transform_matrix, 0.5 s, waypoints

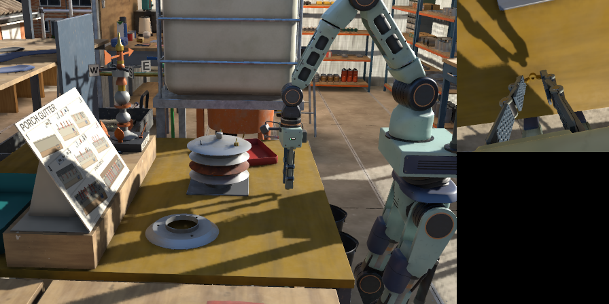R 417 50 928, 0 0 -100, 9 -100 0, 33. Base. Camera 556 1664 1548, 3 -95 -31, -100 -4 1
matrix: 0.996 0.088 -0.001 0.417 0.088 -0.996 -0.001 0.050 -0.001 0.001 -1.000 0.928; gripper: 0.033
base: 0.000 0.000 0.000

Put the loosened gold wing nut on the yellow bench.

matrix: 0.996 0.089 0.000 0.417 0.089 -0.996 -0.001 0.050 0.000 0.001 -1.000 0.912; gripper: 0.022
